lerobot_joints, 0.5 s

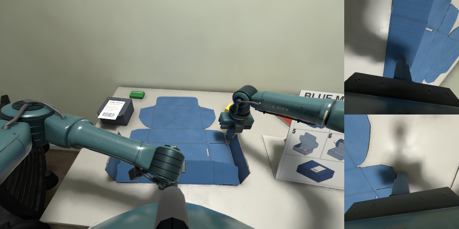R joints 76 40 -97 80 -98 72 -137, 518 -237 12, 0 0 -100, -1 -100 0, 0. L joints 74 17 -104 119 -137 89 17, 359 8 47, 41 -1 -91, 91 -2 41, 0. Torso joints 382. Base. Head 0 44. Camera 111 0 534, 72 0 -69, 0 -100 0
{"right_j1.pos": 76.1, "right_j2.pos": 39.7, "right_j3.pos": -97.4, "right_j4.pos": 79.6, "right_j5.pos": -98.0, "right_j6.pos": 72.4, "right_j7.pos": -137.3, "right_grip.pos": 0, "left_j1.pos": 73.6, "left_j2.pos": 16.7, "left_j3.pos": -104.3, "left_j4.pos": 119.4, "left_j5.pos": -136.9, "left_j6.pos": 88.5, "left_j7.pos": 17.2, "left_grip.pos": 0, "t1.pos": 381.9, "forward.pos": 0.0, "left.pos": 0.0, "turn_left.pos": 0.0, "pan.pos": 0.0, "tilt.pos": 44.1}

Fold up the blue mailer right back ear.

{"right_j1.pos": 76.7, "right_j2.pos": 38.5, "right_j3.pos": -97.1, "right_j4.pos": 79.8, "right_j5.pos": -97.8, "right_j6.pos": 73.3, "right_j7.pos": -136.0, "right_grip.pos": 0, "left_j1.pos": 73.4, "left_j2.pos": 16.8, "left_j3.pos": -104.5, "left_j4.pos": 119.1, "left_j5.pos": -136.7, "left_j6.pos": 88.1, "left_j7.pos": 17.0, "left_grip.pos": 0, "t1.pos": 381.6, "forward.pos": 0.0, "left.pos": 0.0, "turn_left.pos": 0.0, "pan.pos": 0.0, "tilt.pos": 44.0}
